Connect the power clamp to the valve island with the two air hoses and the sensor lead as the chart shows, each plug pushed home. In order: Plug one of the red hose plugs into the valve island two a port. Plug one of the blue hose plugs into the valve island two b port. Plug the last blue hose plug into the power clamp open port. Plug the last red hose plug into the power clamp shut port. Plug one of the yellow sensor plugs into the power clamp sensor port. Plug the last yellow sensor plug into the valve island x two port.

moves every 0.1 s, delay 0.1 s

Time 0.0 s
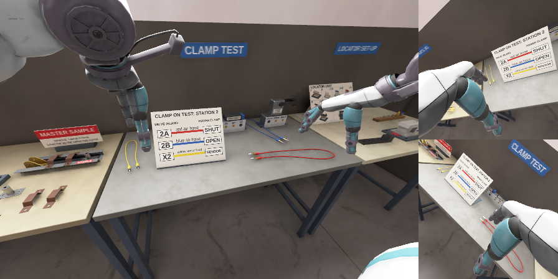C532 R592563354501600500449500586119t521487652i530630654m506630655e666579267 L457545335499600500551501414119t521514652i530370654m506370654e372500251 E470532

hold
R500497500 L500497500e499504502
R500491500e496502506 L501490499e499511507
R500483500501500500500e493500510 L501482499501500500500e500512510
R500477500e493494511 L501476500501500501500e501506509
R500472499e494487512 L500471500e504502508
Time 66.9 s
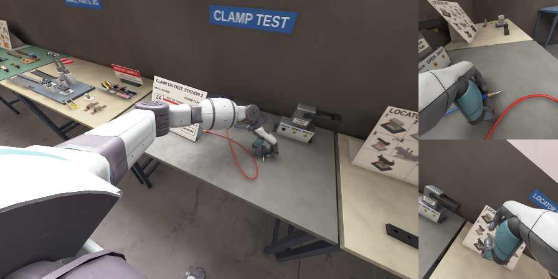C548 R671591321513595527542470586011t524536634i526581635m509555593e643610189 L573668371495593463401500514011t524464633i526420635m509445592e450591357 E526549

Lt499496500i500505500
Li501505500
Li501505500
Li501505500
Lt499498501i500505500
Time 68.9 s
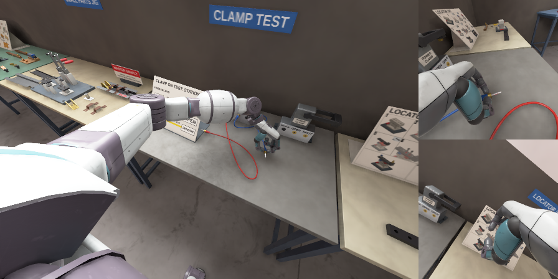C548 R671591321513595527542470586011t524536634i526581635m509555593e643609189 L572657370495593463401500514000t524458633i527430635m509445579e447585359 E526549

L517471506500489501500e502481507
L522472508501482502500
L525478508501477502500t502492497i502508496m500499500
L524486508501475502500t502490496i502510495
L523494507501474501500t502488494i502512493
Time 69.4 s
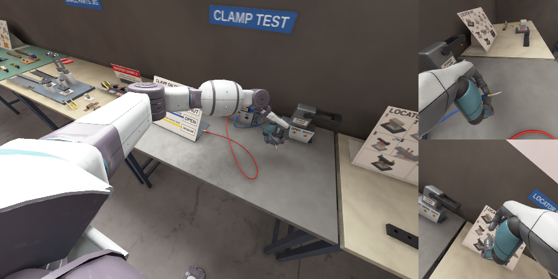C548 R671591321513595527542470586011t524536634i526581635m509555593e643609189 L582644374502593463401497487000t524458633i528430635m509444578e447577362 E526549

L522497508501473501500t502486493i502513492e506481505
L522499507501473502500t502485492i503515491e510481505
L521499506500474502500t503483491i504516490e513484504
L519502504500474502500
L518502505500474502500t503481491i503518489
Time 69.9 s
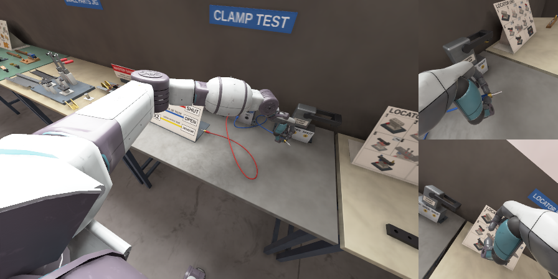C548 R671591321513595527542470586011t524536634i526581635m509555593e643609189 L594643378514593467418493444000t524458633i527430635m509444579e452568364 E526549

L516502504500473503500
L514503504500473503500
L513502503500473502500e519506497
L511503502500473502500e520506496
L510503501500473502500e523507495
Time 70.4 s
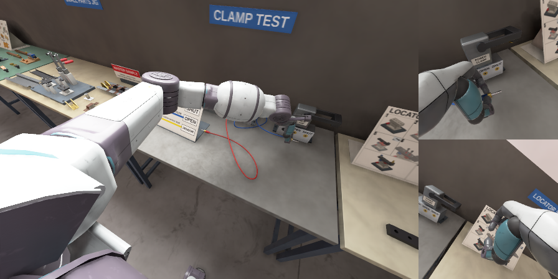C548 R671591321513595527542470586011t524536634i526581635m509555593e643609189 L602644381525593474452489413000t525457633i527430636m509444579e460569363 E526549

L509504501499473502500e524509494
L508505501499474502500e526509494
L507506501499474503500e527509493
L506505501499473503500e528508492
L506504500498473502500e529508491
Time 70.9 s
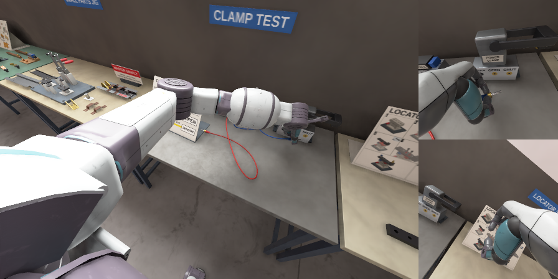C548 R671591321513595527542470586011t524536634i526581635m509555593e643609189 L606646382532594485497485401000t525457633i527430636m509444579e471573361 E526549

L505504499498473501500e529508490
L504506500498473501500e529509489
L504506499498473501500e530509488
L504506499498473502500e530509487
L504506500498473501500e530509486
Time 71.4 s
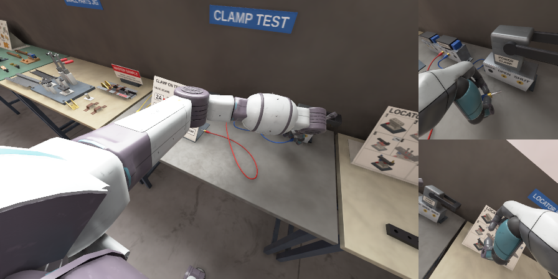C548 R671591321513595527542470586011t524536634i526581635m509555593e643609189 L608648383536593496542480411000t525457633i527430636m509444579e485578356 E526549

L504506500498473501500e530509485
L504506500498474500500e530509484
L504507500498474500500e530509483
L505507502498474500500e530507482
L506509502499474500500e531507480
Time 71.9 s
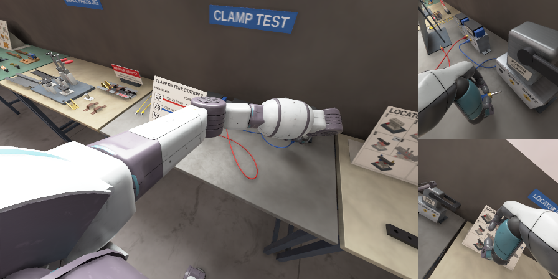C548 R671591321513595527542470586011t524536634i526581635m509555593e643609189 L610651384535593509577477441000t525457633i527430636m509444579e499582349 E526549

L506514505499479500500e528507481
L507517508500486500500e524505483
L504513508500492500500t502485492i503517490
Lt502486493i503516491
L499501501t502484492i503517489
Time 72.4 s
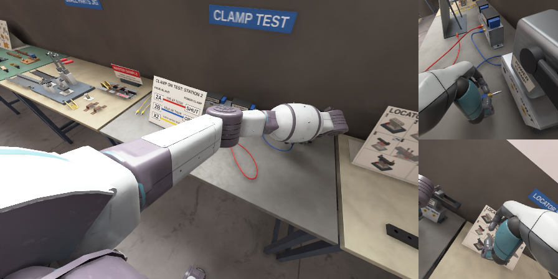C548 R671591321513595527542470586011t524536634i526581635m509555593e643609189 L613657387532593516590475464000t525457633i529430636m509444579e511585341 E526549

Lt502486493i500515491m500500499
Lt502488495i499512493
Lt502491496i502510495
Lt502489495i502512493
hold
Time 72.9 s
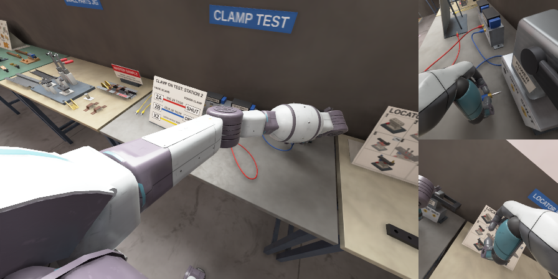C548 R671591321513595527542470586011t524536634i526581635m509555593e643609189 L612657387532593517590476464000t524458633i527430636m509444578e511585341 E526549

Lt502491495i502510494
Lt502491496i502509495
Lm500500501
Lt501489495i502511493
Lt502490496i502510494
hold
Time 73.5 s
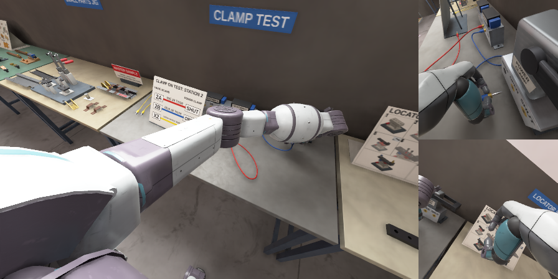C548 R671591321513595527542470586011t524536634i526581635m509555593e643609189 L612657387532593517590476464000t525458633i527430636m509444578e512585341 E526549

L502499504t502491496i502509495
L504497511t502490495i502510494
L506497514t501491496
L506498513
L505500510t501489495i501511493
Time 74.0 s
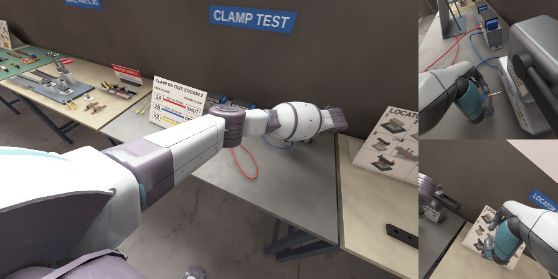C548 R671591321513595527542470586011t524536634i526581635m509555593e643609189 L614657390532593517590476464000t525458633i528430636m509444579e514584340 E526549

L504499508t502487494i502513492
L503499506t502491496i502509495
L503499505
L502500504t501491496
hold
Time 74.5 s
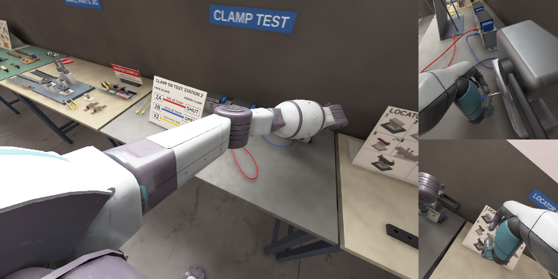C548 R671591321513595527542470586011t524536634i526581635m509555593e643609189 L616657394532593517590476464000t525458633i528430636m509444579e518582338 E526549

hold
hold
L502500502
L504500504
L505500506
L505500505t501490496i501510494
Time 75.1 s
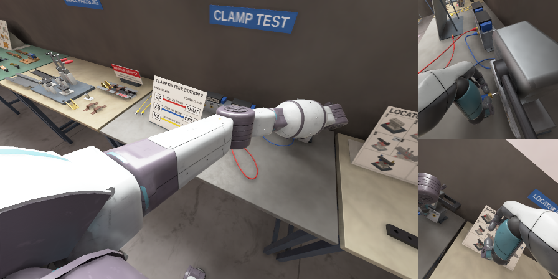C548 R671591321513595527542470586011t524536634i526581635m509555593e643609189 L617657396532593517590476464000t525458633i528430636m509444579e520581336 E526549

L505500506t502489495i502513493
L505500506t503487494i503515491
L504500505t503486493i503517490
Lt502484492i499519488
Lt505482491i498521486
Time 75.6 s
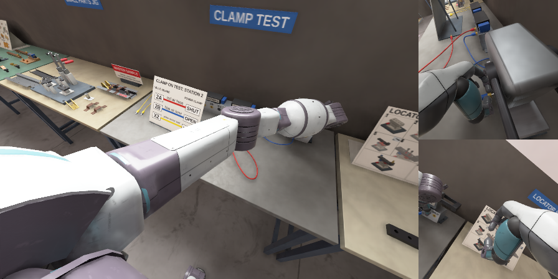C548 R671590321513595527542470586011t524536634i526581635m509555593e643609189 L618657398532593517590475465000t524456633i534429637m509444579e523580334 E526549

Li503520486
Lt505487493i502516490
L501500499t502495498i501506497
L501499500t499500500i498500500
L499499494t498501500
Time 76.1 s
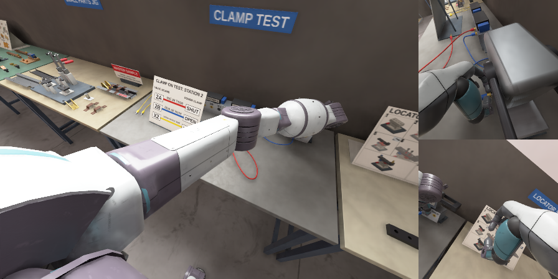C548 R671591321513595527542470586011t524536634i526581635m509555593e643609189 L618657398532593517590475464000t524456633i534430637m509444579e523580335 E526549

L495502486i499499500
L493504483t499502500i499499499e483507511
L494505484t500504500i499498499e487506508
L497503490t501508500i499493498m500501504e493503503
Li498491498m500502508
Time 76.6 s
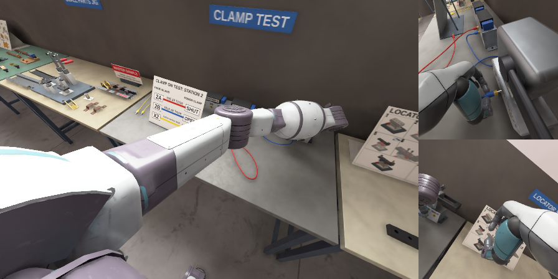C548 R671591321513595527542470586011t524536634i526581635m509555593e643609188 L616657393532593517590475464004t522459633i528426637m509444579e517582338 E526549

Lt501503500i498495499m500502509
L500501500t501499500i499499500m500500508
Li500502500m500500506
hold
hold
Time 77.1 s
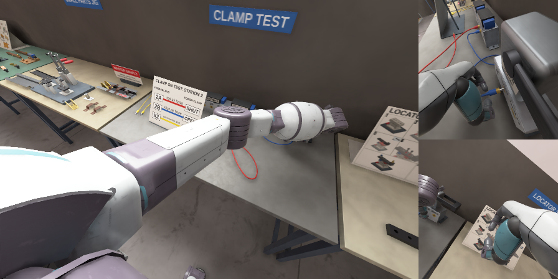C548 R671591321513595527542470586011t524536634i526581635m509555593e643609189 L616658392532593517590476464011t524464633i526419635m509446591e517583338 E526549

L499499500
Lm500499501
hold
hold
hold
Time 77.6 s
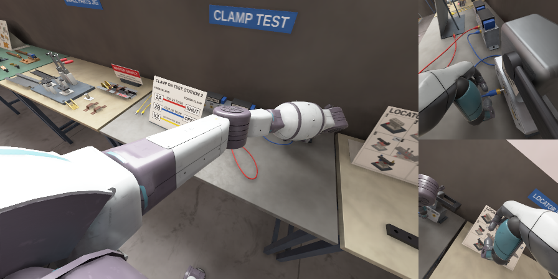C548 R671591321513595527542470586011t524536634i526581635m509555593e643609189 L615658392532593517590476464010t524463633i526420635m509445593e517583338 E526549

Lt500498500i500503500
Lt500496500i500505500
hold
Lt500497500i500505500
Lt500498500i500505500
Lt500498500i500505500
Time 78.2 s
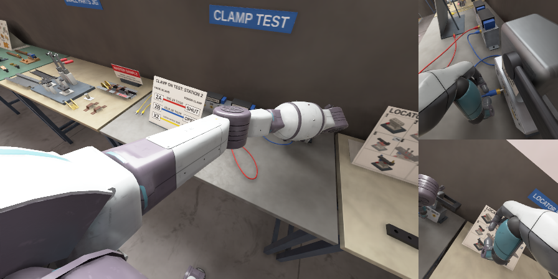C548 R671591321513595527542470586011t524536634i526581635m509555593e643609189 L615658392532593517590476464003t524459633i527427635m509445593e517583338 E526549

Lt500497500i500501500
Lt500496500i500499500
Lt500496500
Lt500496500
Lt500496500
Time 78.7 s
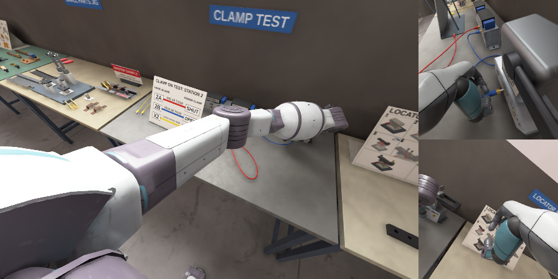C548 R671591321513595527542470586011t524536634i526581635m509555593e643609189 L615658392532593517590475464000t524454633i527428636m509445593e517583338 E526549

Lt500496500
Lt501498498i501504498
Lt502492495i502510495m500500496
L501500502t502486492i503516492
L502499504t503485491i503516491m500500496
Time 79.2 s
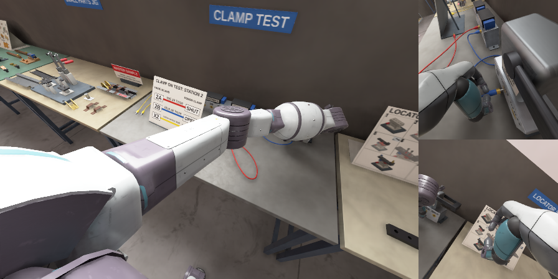C548 R671591321513595527542470586011t524536634i526581635m509555593e643609189 L615658392532593517590476464000t524452633i527429635m509445591e517583338 E526549

L503497507t502487493i502514493m500500496
L504497509t503485492i503516491m500500496
L505498511t504484491i504517490m500500496
L505499512t505483491i504518490m500500496
L506499513m500500496
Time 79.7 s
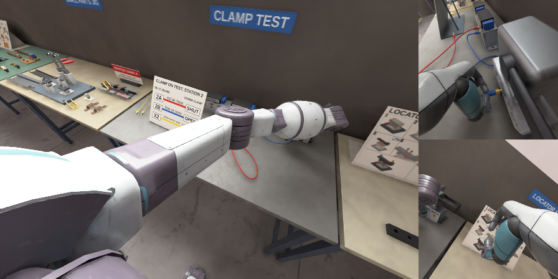C548 R671590321513595527542470586011t524536634i526581635m509555593e644609189 L617657394532593517590475465000t522450632i527429635m509445584e519582338 E526549

L506499513i504519489m500500496
L505499511
Lm500499498
hold
hold
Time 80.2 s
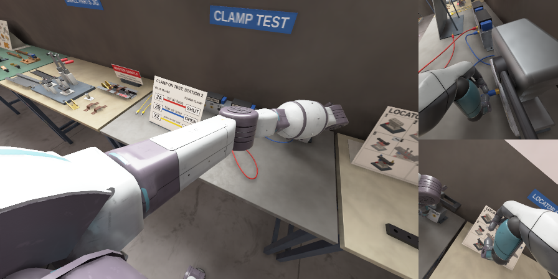C548 R671590321513595527542470586011t524536634i526581635m509555593e644609190 L618657396532593517590475465000t521450632i527429636m509444579e522581336 E526549

hold
L501499504t505486492i503517490m500500501
L499499500t504497497i502507495m500501506
L499498499t502510502i498496498m500501510
L500495499t500514501i495491499m499499509
L497489495t501514501i497490500m499500507
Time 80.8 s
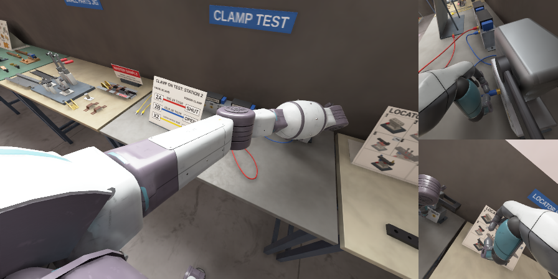C548 R671590321513595527542470586011t524536634i526581635m509555593e643609189 L617657394532593517590475465000t523452632i528428635m509445585e519582336 E526549

L494483491t500507500i498494500m500501505e486494513
L490475488t500502500i500499500m500501502e480489519
L489472487t500499500m500500501e480488519
L491482491
L497494495
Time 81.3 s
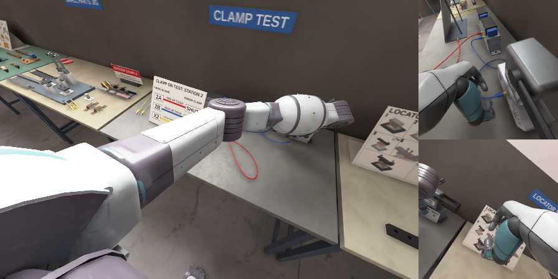C548 R671591321513595527542470586011t524536634i526581635m509555593e643610189 L614647390532593518590476464012t524465633i526419635m508446593e512579343 E526549

L501499499
hold
hold
hold
L496487504500503501500
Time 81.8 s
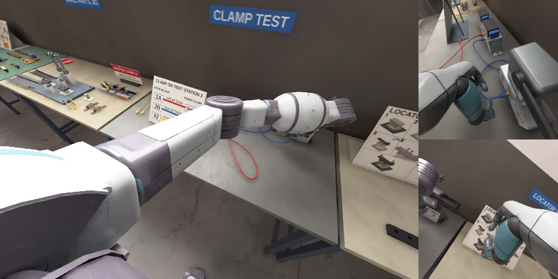C548 R671591321513595527542470586011t524536634i526581635m509555593e643609189 L613646389532593517590476464011t524464633i526419635m508445593e511578344 E526549

L493475510500508503500
L487471522500516505500
L479477531500523508500
L468480535501525509500e464477525
L461477533502523508500e455476527
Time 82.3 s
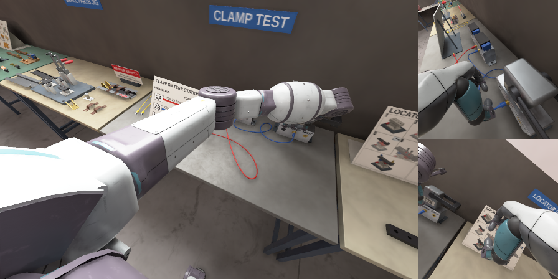C548 R671591321513595527542470586011t524536634i526581635m509555593e643610189 L607637396528595511582482446011t524464633i526419635m508445593e504572350 E526549

L454475528502519506500e447479527
L449477521501515505500e443484524
L447476518501511504500e441484521
L447475515501509503500e442483517
L447476514501508503500e443484513
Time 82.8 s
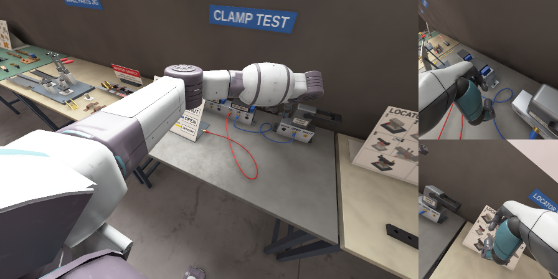C548 R671591321513595527542470586011t524536634i526581635m509555593e643610189 L584625409520598506563492422011t524464633i526419635m508445593e478562362 E526549

L447476513501507503500e443484510
L446475512500506502500e444484506
L445477510500506502500e444485503
L446476510500505502500e444485500
L446477509500505502500e445485498
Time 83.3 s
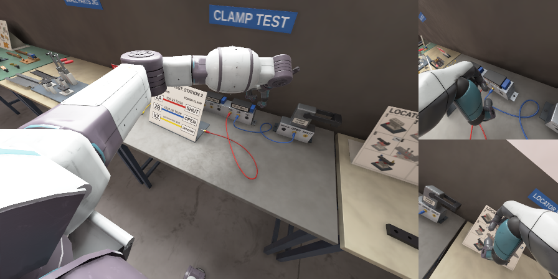C548 R671591321513595527542470586011t524536634i526581635m509555593e643610189 L556612415517598507553497415011t524464633i526419635m508445593e448554367 E526549

L446478508500505502500e445486495
L445477508501505502500e445486492
L445476507501504501500e446487489
L445478506500504501500e447488486
L445477504500504501500e447489484
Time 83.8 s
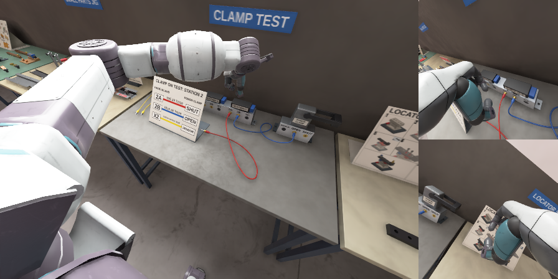C548 R671591321513595527542470586011t524536634i526581635m509555593e643610189 L528601419514599507545500411011t524464633i526419635m508445593e420547363 E526549

L445477502501504502500e447489481
L444480497500504502500e448491478
L445478493500504501500e448491474
L446480488e449492472
L448484483500502501500e453494471
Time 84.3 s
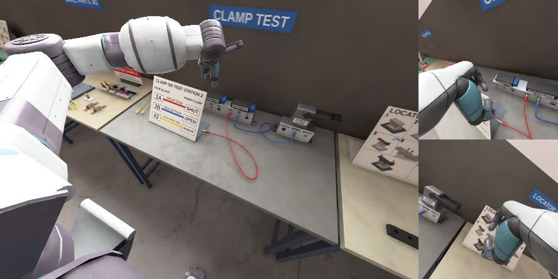C548 R671590321513595527542470586011t524536634i526581635m509555593e643610189 L499589418513599508538502408011t524464633i526419635m508445593e392541352 E526549

L456487483
L466487486
L481494492
hold
L501500501
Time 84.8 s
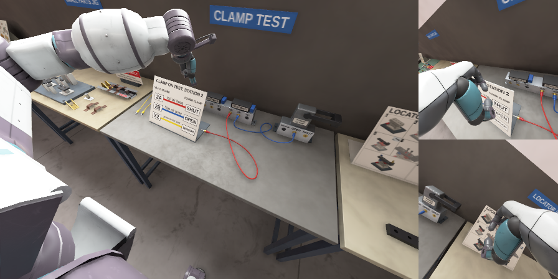C548 R671591321513595527542470586011t524536634i526581635m509555593e643610189 L479583411512599508536503407011t524464633i526419635m508445593e374540340 E526549

hold
L500500500
hold
L499500499
L499500499
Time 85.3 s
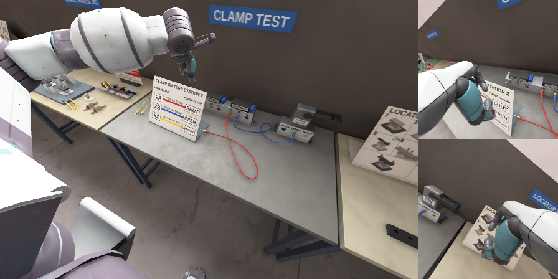C548 R671591321513595527542470586011t524536634i526581635m509555593e643609189 L479583411512599507536503407011t524464633i526419635m508445593e374540340 E526549

hold
hold
hold
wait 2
B500502500
B501505500
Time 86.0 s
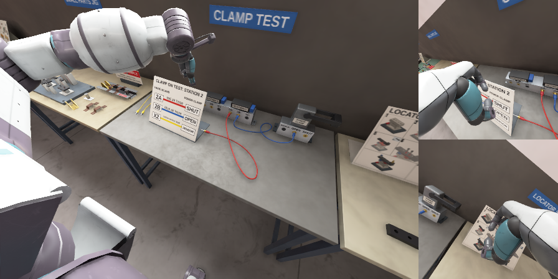C548 R671591321513595527542470586011t524536634i526581635m509555593e643609189 L479583411512599507536503407011t524464633i526419635m508445593e374540340 E526549

B501509500
B501512500
B502514500
B502517500
B503519500
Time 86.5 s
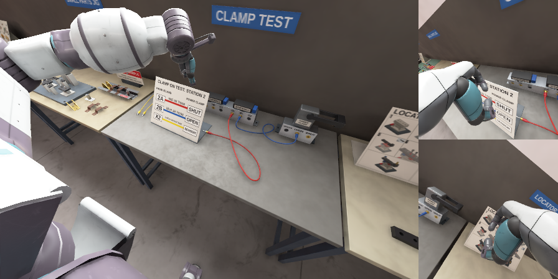C548 R671591321513595527542470586011t524536634i526581635m509555593e643609189 L479583411512599507536503407011t524464633i526419635m508445593e374540340 E526549

B503522500
B503524500
B503527500
B503529500
B504531500
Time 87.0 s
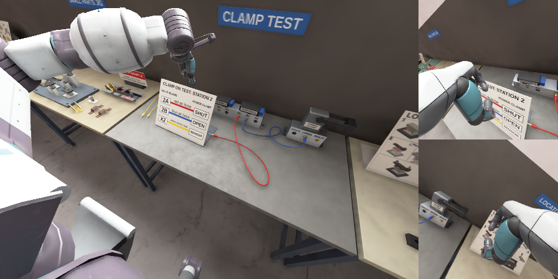C548 R671591321513595527542470586011t524536634i526581635m509555593e643609189 L479583411512599507536503407011t524464633i526419635m508445593e374540340 E526549

B504533500
B504535500
B504537501
B505538501
B505539500
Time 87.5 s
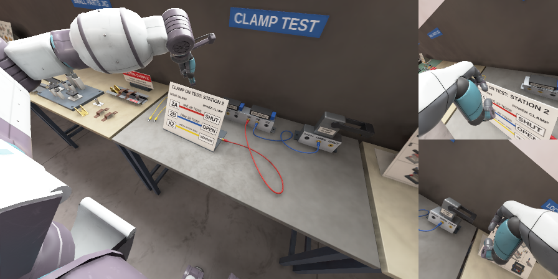C548 R671591321513595527542470586011t524536634i526581635m509555593e643609189 L479583411512599507536503407011t524464633i526419635m508445593e374540340 E526549

B505540500
B505541500
B505542500
B505542500
B506542500
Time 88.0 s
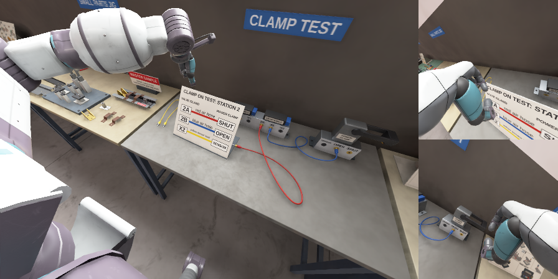C548 R671591321513595527542470586011t524536634i526581635m509555593e643609189 L479583411512599507536503407011t524464633i526419635m508445593e374540340 E526549

B506542500
B505543500
B505542501
B505542501
B505541500
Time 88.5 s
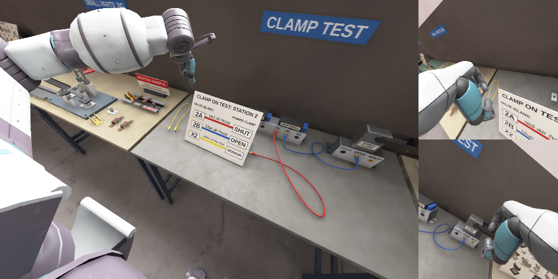C548 R671591321513595527542470586011t524536634i526581635m509555593e643609189 L479583411512599507536502407011t524464633i526419635m508445593e374540340 E526549

B505540500
B505538500
B505537500
B504536500
B504534500
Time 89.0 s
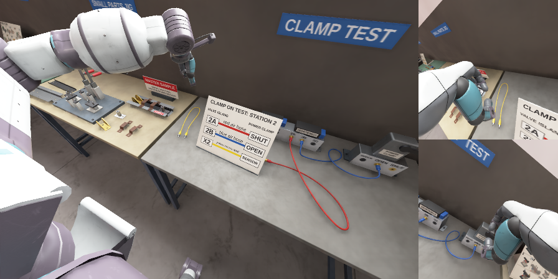C548 R671591321513595527542470586011t524536634i526581635m509555593e643609189 L479583411512599507536502407011t524464633i526419635m508445593e374540340 E526549

B504532500
B504531500
B503529500
B503526500
B503523500
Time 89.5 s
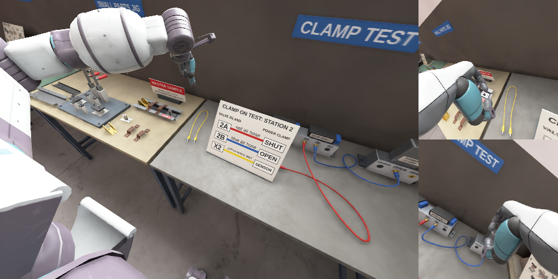C548 R671591321513595527542470586011t524536634i526581635m509555593e643609189 L479583411512599507536502407011t524464633i526419635m508445593e374540340 E526549

B503521500
B502518500
B502516500
B502513501
B501510500
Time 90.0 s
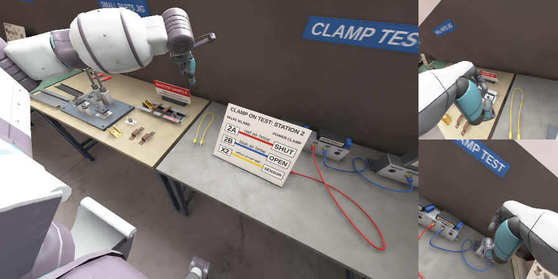C548 R671591321513595527542470586011t524536634i526581635m509555593e643609189 L479583411512599507536502407011t524464633i526419635m508445593e374540340 E526549

B501507500
L501500499 B501505500
hold
hold
hold
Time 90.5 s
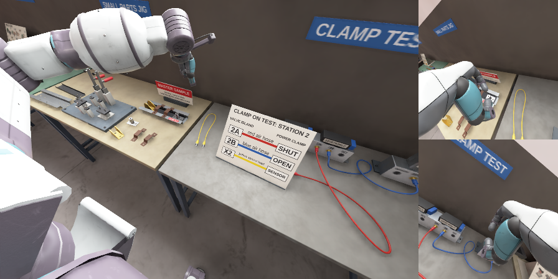C548 R671591321513595527542470586011t524536634i526581635m509555593e643609189 L479583411512599507536502407011t524464633i526419635m508445593e374540340 E526549

hold
hold
hold
hold
E489500
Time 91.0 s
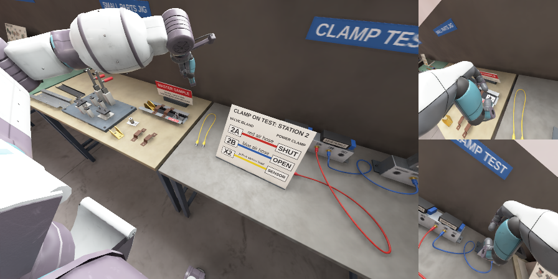C548 R671591321513595527542470586011t524536634i526581635m509555593e643609189 L479583411512599507536503407011t524464633i526419635m508445593e374540340 E526549

E465501
E431501
E397501
E370501
E356501
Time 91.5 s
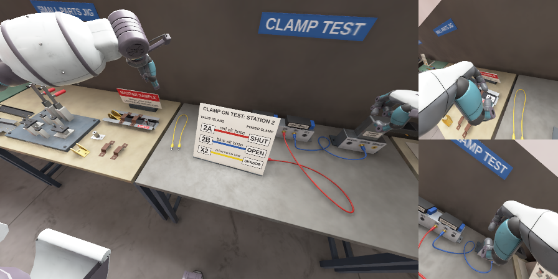C549 R639591365505595529516470594011t524536634i526581635m509555593e649609230 L429583397509599510561503421011t524464633i526419635m508445593e349540300 E510549

E356501
E371501
E399501
E436501
hold
